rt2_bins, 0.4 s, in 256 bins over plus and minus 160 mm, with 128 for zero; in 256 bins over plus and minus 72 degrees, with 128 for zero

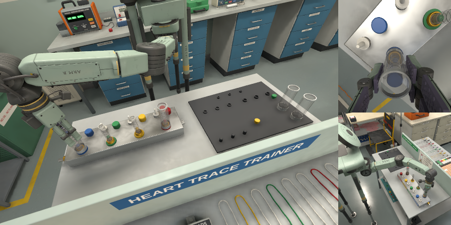R 647 -466 136, 0 0 -100, 71 71 0, 35. Base. Camera 1040 -175 521, -69 11 -71, 26 96 -11

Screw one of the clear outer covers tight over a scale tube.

0 127 128 128 128 128 127 150 128 128 128
